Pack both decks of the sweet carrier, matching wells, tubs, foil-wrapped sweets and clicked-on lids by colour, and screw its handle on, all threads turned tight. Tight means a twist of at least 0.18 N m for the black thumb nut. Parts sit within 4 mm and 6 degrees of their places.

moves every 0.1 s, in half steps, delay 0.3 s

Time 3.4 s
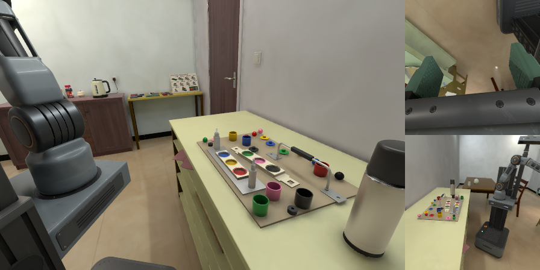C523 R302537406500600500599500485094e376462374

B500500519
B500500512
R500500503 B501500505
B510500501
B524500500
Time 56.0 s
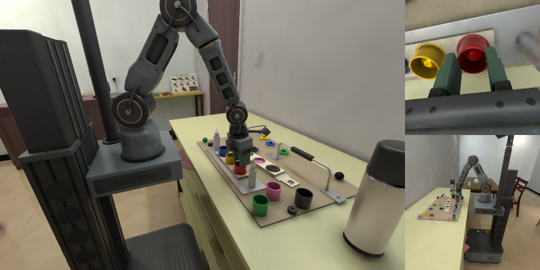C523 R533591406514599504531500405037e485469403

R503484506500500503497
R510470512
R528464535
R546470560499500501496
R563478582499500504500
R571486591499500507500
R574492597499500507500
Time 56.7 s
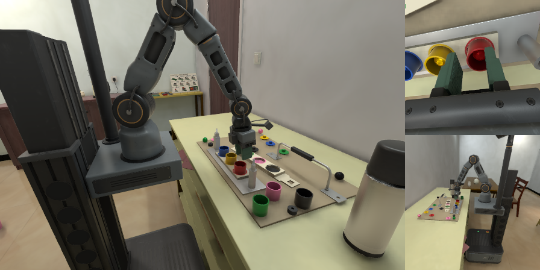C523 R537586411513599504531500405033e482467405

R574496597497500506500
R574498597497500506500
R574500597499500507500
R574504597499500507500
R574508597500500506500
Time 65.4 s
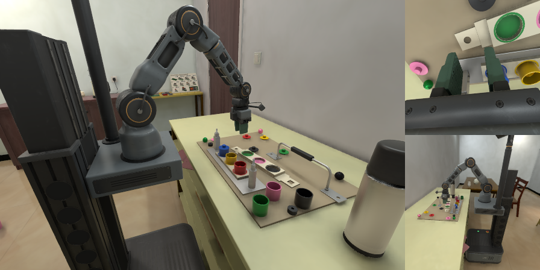C523 R545581461508600503531500405034e486474427

R603512581504500490500
R600520578503500491500
R587534568503500494500
R571544559
R545548537
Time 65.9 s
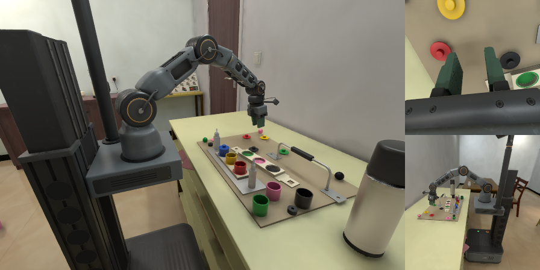C523 R572582482517598505531500405034e498492438

R520546516
R506528503
hold
hold
hold
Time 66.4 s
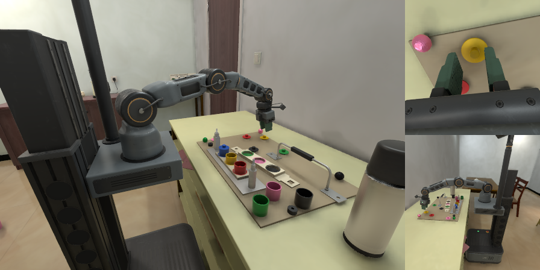C523 R585593493519598506531500405034e507520445

R500514500501500499500
R500528500
R499536499
R500532500
R500526500
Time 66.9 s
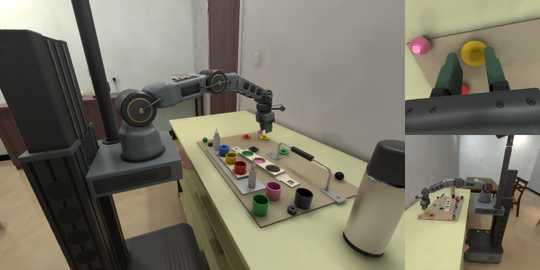C523 R585595493520598507531500405034e507521445

R500516500499500499476
R500508500
R500504500500500500500
hold
hold
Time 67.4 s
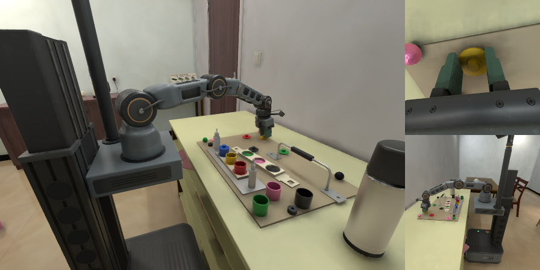C523 R585602493520598506531500405034e508526446

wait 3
R500500500500500500494
hold
hold
R499482499
R497460497500498500500
R487434485500492500500
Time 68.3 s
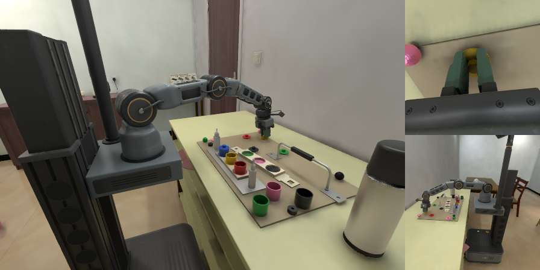C523 R585602493520598506531500405015e508527446

R472422468500484500500
R455424446500478500500
R437440427499474501500
R428462416499470501500
R424476412500468503500
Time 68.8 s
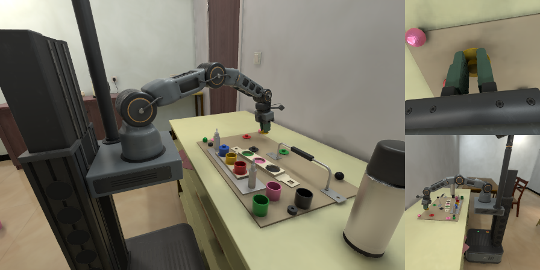C523 R582590490520598508536500407015e506511443

R422488410500466503500
R421494409499466501500
R421498409500466500500
R421500409499468501500
R422502407499470501500
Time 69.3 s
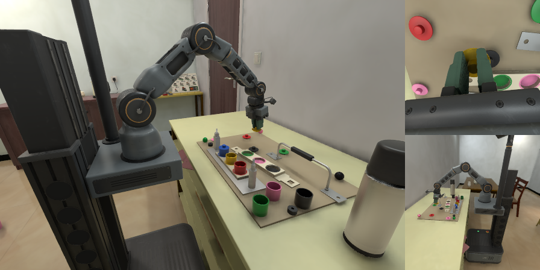C523 R564580468517598513560500420015e495483430

R424504409499472501500
R424506409499476501500
R424510412499482501500
R431516419500490500500
R441524431
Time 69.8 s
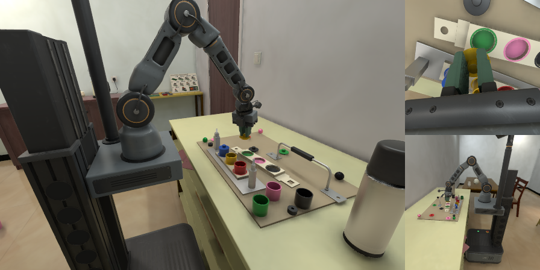C523 R543580445513598517580500439015e483469417

R465530456
R485530481
R498522496
hold
hold
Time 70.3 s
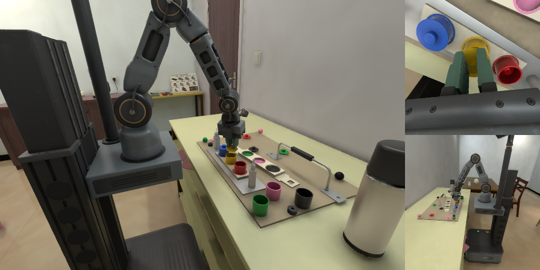C523 R527585426512598518584500446015e477465409

hold
hold
R499504499
R499510499500498500500
R500514497
R501512499
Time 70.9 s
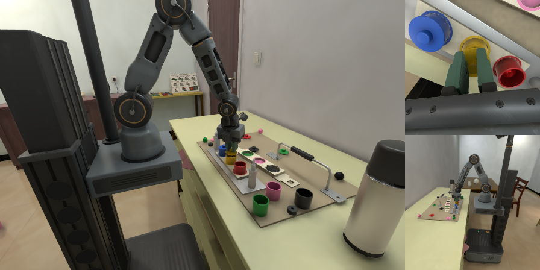C523 R527588425512598518584500446015e480466409

R500514500
R500516500
R500520500
R500524500
R499526501
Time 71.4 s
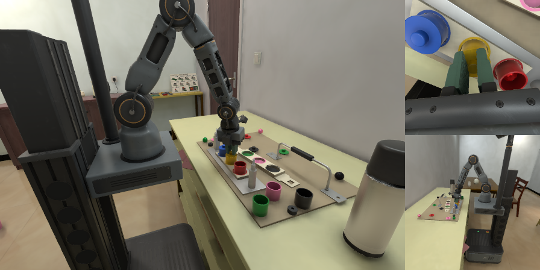C523 R527590425512598518585499447015e482467409

R499522501
R499512501500500503500
R499502501500500503511
R499500501
hold
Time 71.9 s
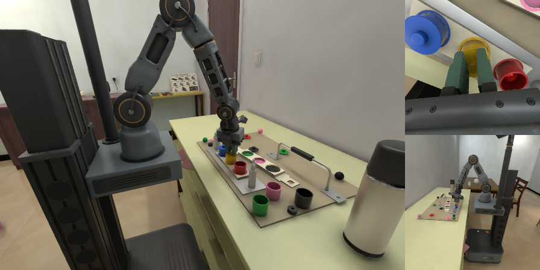C523 R527591425512598518585499447015e483468409

R500500500
hold
hold
hold
hold
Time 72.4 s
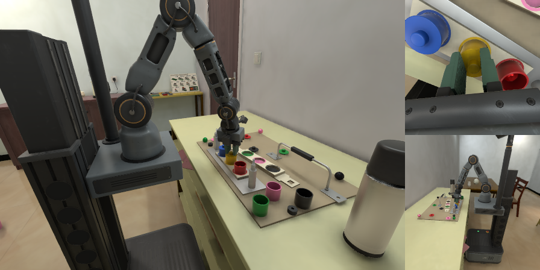C523 R527591425511598518585500447026e482468409

R500484500
R502470504500502500507
R509462520499506501500
R520464540497510503500
R532470571494518503500
R541478596493526504500
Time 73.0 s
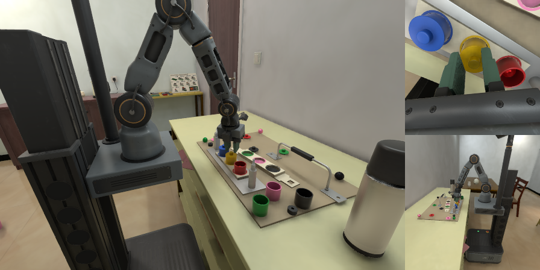C523 R527587426511598518584500446026e480466409

R548486612493534507500
R551492615493538507500
R551498615493542507500
R549500615493542510500
R550504616493542510500
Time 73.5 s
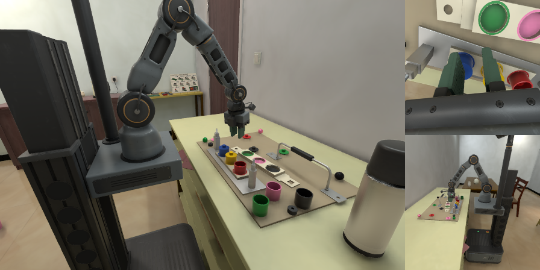C523 R537580448510599510571500429032e480467418

R550508616495538509500
R549516615497534509500
R547526610499528507500
R541542596499520504500
R535556577501510501500
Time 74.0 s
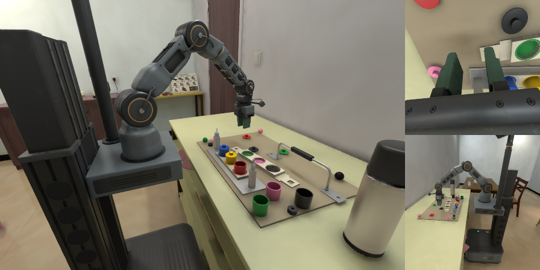C523 R550581478503600501542499409033e490482436

R521554545
R509544517
R503524503
R501510499
hold
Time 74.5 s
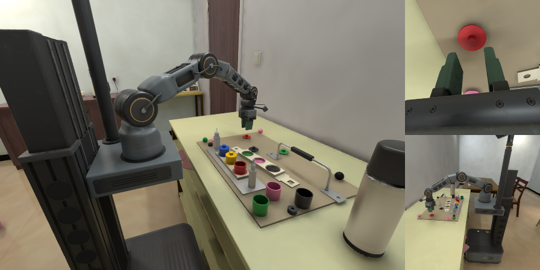C523 R559592498500600500531500405033e499506449

hold
R500514500
R501528501
R500536500
R501532499
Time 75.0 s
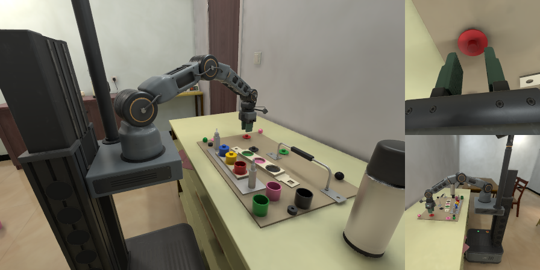C523 R559594498500600501531500405033e500508449

R501524499
R500518500500500500476
R500510500
hold
R500502500
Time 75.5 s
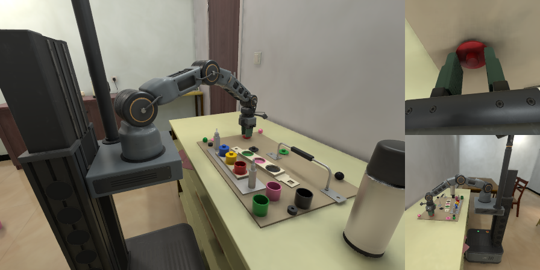C523 R559602498500600501531500405033e501513450

hold
hold
hold
hold
hold
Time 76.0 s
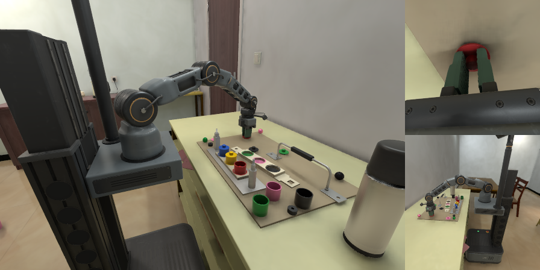C523 R559603498500600501531500405016e501513451

R500480500
R498458496
R494430475
R487416449
R478422421
R472442399499500501500
R467464386
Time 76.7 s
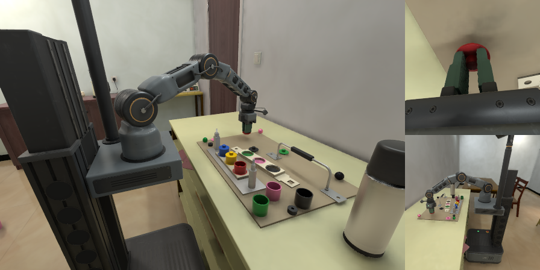C523 R558593495501600501531500405016e500507449

R465476379
R464488378
R465494376
R465498376
R464500375
